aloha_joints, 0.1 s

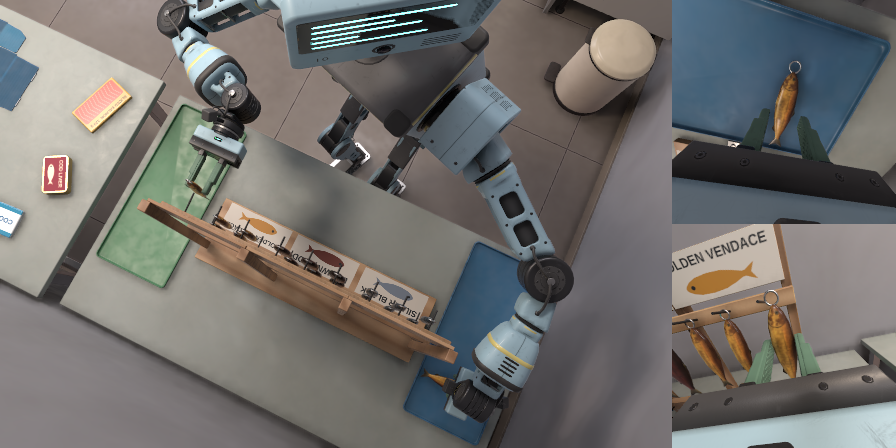R joints 75 41 -65 136 -14 -65 -109, 523 -85 349, 94 35 0, 35 -94 -1, 30. L joints 73 76 -66 66 88 -73 -81, 415 661 58, -2 0 -100, 93 36 -2, 40. Torso joints 430. Base. Camera 519 329 1447, -13 -13 -98, -71 70 0
[1.270, 1.334, -1.152, 1.144, 1.541, -1.269, -1.420, 0.36, 1.316, 0.718, -1.139, 2.368, -0.245, -1.139, -1.898, 0.27, 0.430, 0.000, 0.000, 0.000]

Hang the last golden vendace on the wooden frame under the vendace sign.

[1.239, 1.313, -1.153, 1.093, 1.559, -1.229, -1.454, 0.36, 1.326, 0.656, -1.154, 2.345, -0.259, -1.171, -1.914, 0.26, 0.430, 0.000, 0.000, 0.000]
